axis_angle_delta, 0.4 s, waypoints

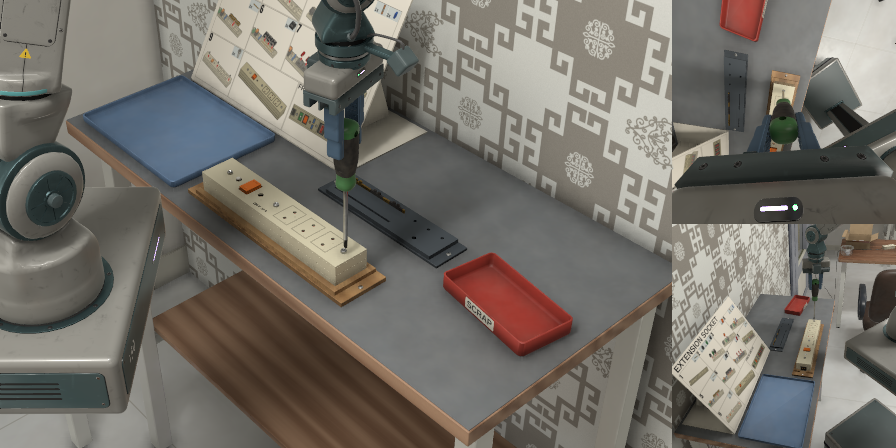R 426 153 231, -1 0 -100, -54 -84 0, 31. Base. Camera 434 -976 951, -1 80 -60, 100 1 -1

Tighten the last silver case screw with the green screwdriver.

position: 0.3 0.0 0.0; rotation: 0.01 -0.01 1.00 54.9; gripper: 2.2
